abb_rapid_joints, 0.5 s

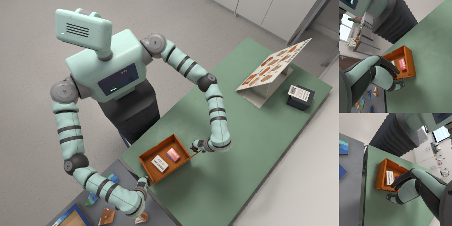R joints 70 36 -48 59 140 -124 -69, 543 -159 197, 22 3 -97, -80 57 -16, 19, tips 13 23 104, 18 53 106, 3 56 105. L joints 72 37 -53 60 141 -119 -71, 542 153 197, 23 -3 -97, 80 58 17, 20, tips 13 -23 104, 18 -56 105, 3 -54 105. Torso joints 308. Base. Camera 669 -64 1143, -37 20 -91, 55 83 -4
T_ROB_R: MoveAbsJ [70.3,35.8,-47.5,59.1,139.7,-124.5,-69.5], vmax, fine, tool0;
T_ROB_R: g_MoveTo 18.6;
T_ROB_R: Set_thumb [13.0,23.3,104.4];
T_ROB_R: Set_index [17.5,53.4,105.5];
T_ROB_R: Set_middle [3.2,55.7,104.9];
T_ROB_L: MoveAbsJ [72.2,37.1,-52.6,60.1,140.7,-119.4,-71.3], vmax, fine, tool0;
T_ROB_L: g_MoveTo 19.7;
T_ROB_L: Set_thumb [13.0,-22.7,104.4];
T_ROB_L: Set_index [17.6,-56.0,105.1];
T_ROB_L: Set_middle [3.3,-53.9,105.3];
Set_torso [308.1];
Set_base [0.0,0.0,0.0];

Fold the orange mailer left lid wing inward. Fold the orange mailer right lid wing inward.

T_ROB_R: MoveAbsJ [69.7,35.6,-47.4,59.0,138.8,-123.9,-70.1], vmax, fine, tool0;
T_ROB_R: g_MoveTo 4.2;
T_ROB_R: Set_thumb [13.0,29.5,104.5];
T_ROB_R: Set_index [17.5,43.9,105.6];
T_ROB_R: Set_middle [3.7,50.3,105.0];
T_ROB_L: MoveAbsJ [71.6,36.6,-52.5,59.6,139.8,-118.9,-72.1], vmax, fine, tool0;
T_ROB_L: g_MoveTo 13.9;
T_ROB_L: Set_thumb [12.8,-23.9,104.5];
T_ROB_L: Set_index [17.6,-48.5,105.1];
T_ROB_L: Set_middle [3.3,-52.8,105.4];
